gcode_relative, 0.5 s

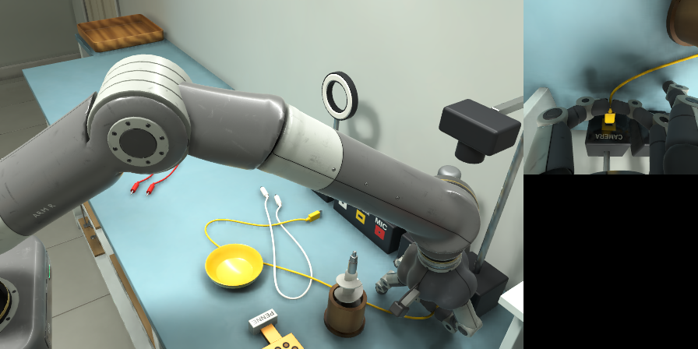R 780 -177 30, 28 11 -95, -26 96 3, 0, tips 0 -14 157, 30 96 176, 0 10 159, -30 108 170. Base. Camera 317 -575 689, 28 77 -57, 94 -34 0

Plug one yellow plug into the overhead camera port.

G91 G1 X5.2 Y1.3 Z-2.0 A-0.2 B0.3 C0.3 S0.0
